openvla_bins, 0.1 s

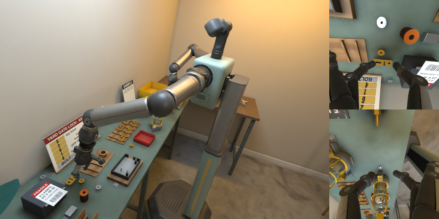R 18 -23 1576, -19 94 29, 96 25 -16, 41, tips 0 -30 145, 23 99 133, 0 29 146, -23 103 129. L -388 291 903, -33 81 48, -29 39 -87, 40, tips 0 30 145, 23 -102 129, 0 -28 147, -23 -101 131. Base. Camera 824, 16 -87 -46

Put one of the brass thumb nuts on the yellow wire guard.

128 128 128 128 128 128 85 128 128 128 128 128 128 128 128 128 128 128 128 128 130 129 122 152 141 81 128 128 128 128 128 128 128 128 128 128 128 128 128 128 128
